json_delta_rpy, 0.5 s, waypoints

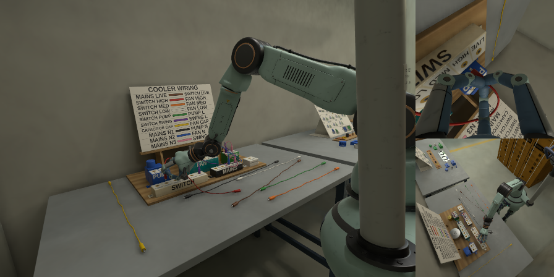R 647 267 899, 66 57 -49, 36 33 87, 0, tips 0 -8 130, 8 1 134, -8 2 134. Base. Camera -175 567 1227, 82 -53 -22, -55 -83 -6

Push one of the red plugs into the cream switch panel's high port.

{"arm": {"position": {"x": 0.1, "y": -1.5, "z": -2.1}, "rotation": {"roll": 0.7, "pitch": 1.1, "yaw": 0.0}, "grip": 0.03, "thumb": {"thumb_x": 0.0, "thumb_y": 8.5, "thumb_z": -5.7}, "index": {"index_x": -21.5, "index_y": -8.6, "index_z": -19.2}, "middle": {"middle_x": 19.8, "middle_y": -9.0, "middle_z": -17.5}}, "base": {"forward": 0.0, "left": -0.1, "turn_left": 0.0}}
